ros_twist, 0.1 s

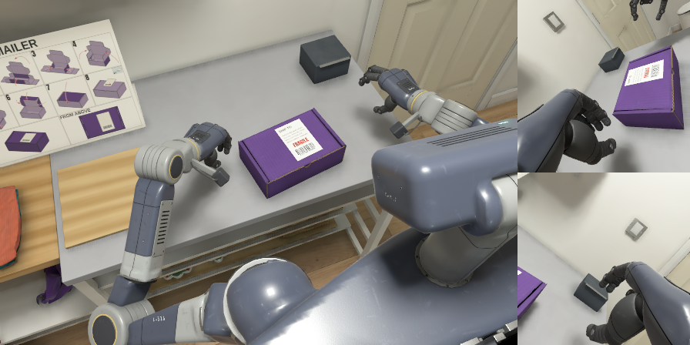R 521 -231 966, 56 9 -82, 81 13 57, 59, tips 15 10 125, 24 84 126, 6 84 125, -10 40 66, -21 39 60. L 488 175 952, 18 -18 -97, -67 69 -26, 20, tips 15 -29 125, 21 -64 126, 4 -64 125, -12 -65 122, -27 -67 109. Base. Camera -72 270 1715, 53 -17 -83, -34 -94 -2

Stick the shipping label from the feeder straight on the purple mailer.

right_twist: {linear: {x: 0.000, y: 0.000, z: 0.000}, angular: {x: 0.00, y: 0.00, z: 0.00}}
right_gripper: {position: 0.059}
right_thumb: {thumb_x: 0.000, thumb_y: 0.000, thumb_z: 0.000}
right_index: {index_x: 0.000, index_y: 0.000, index_z: 0.000}
right_middle: {middle_x: 0.000, middle_y: 0.000, middle_z: 0.000}
right_ring: {ring_x: 0.000, ring_y: 0.000, ring_z: 0.000}
right_little: {little_x: 0.000, little_y: 0.000, little_z: 0.000}
left_twist: {linear: {x: -0.011, y: 0.020, z: 0.015}, angular: {x: 0.00, y: 0.00, z: 0.00}}
left_gripper: {position: 0.029}
left_thumb: {thumb_x: -0.004, thumb_y: 0.076, thumb_z: 0.000}
left_index: {index_x: 0.000, index_y: -0.080, index_z: 0.000}
left_middle: {middle_x: 0.000, middle_y: -0.081, middle_z: 0.000}
left_ring: {ring_x: 0.000, ring_y: -0.063, ring_z: 0.000}
left_little: {little_x: 0.000, little_y: -0.081, little_z: 0.000}
cmd_vel: {linear: {x: 0.000, y: 0.000}, angular: {z: 0.00}}
